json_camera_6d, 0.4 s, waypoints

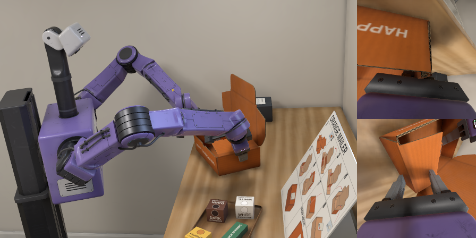R 207 101 1518, 19 41 89, -30 -84 45, 64. L 144 79 1738, 61 64 47, -31 -36 88, 14. Base. Camera 742, -10 -93 -36
{"right": {"position": [0.207, 0.101, 1.518], "rotation": [-0.934, 0.354, 0.042, -0.298, -0.842, 0.450], "gripper": 0.064}, "left": {"position": [0.144, 0.079, 1.738], "rotation": [-0.733, 0.680, 0.021, -0.308, -0.359, 0.881], "gripper": 0.014}, "base": [0.000, 0.000, 0.000]}

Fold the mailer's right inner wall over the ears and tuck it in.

{"right": {"position": [0.206, 0.110, 1.529], "rotation": [-0.847, 0.530, 0.032, -0.316, -0.552, 0.771], "gripper": 0.052}, "left": {"position": [0.147, 0.089, 1.744], "rotation": [-0.733, 0.680, 0.033, -0.317, -0.385, 0.867], "gripper": 0.004}, "base": [0.000, 0.000, 0.000]}
